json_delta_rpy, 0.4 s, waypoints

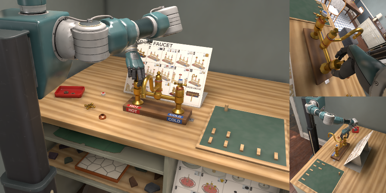R 494 -184 1002, -1 0 -100, -82 -57 1, 42, tips 15 18 125, 24 76 126, 7 75 125, -10 40 66, -21 39 60. Base. Camera -636 -498 1512, 87 22 -45, 25 -97 2

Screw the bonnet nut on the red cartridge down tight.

{"arm": {"position": {"x": 0.7, "y": -0.7, "z": 0.0}, "rotation": {"roll": -0.2, "pitch": -0.2, "yaw": -0.2}, "grip": 0.32, "thumb": {"thumb_x": 0.0, "thumb_y": 6.0, "thumb_z": 0.0}, "index": {"index_x": 0.0, "index_y": -6.0, "index_z": 0.0}, "middle": {"middle_x": 0.0, "middle_y": -5.0, "middle_z": 0.0}, "ring": {"ring_x": -0.1, "ring_y": -0.2, "ring_z": 0.4}, "little": {"little_x": 0.3, "little_y": -0.1, "little_z": 0.1}}, "base": {"forward": 0.1, "left": -0.1, "turn_left": 0.0}}
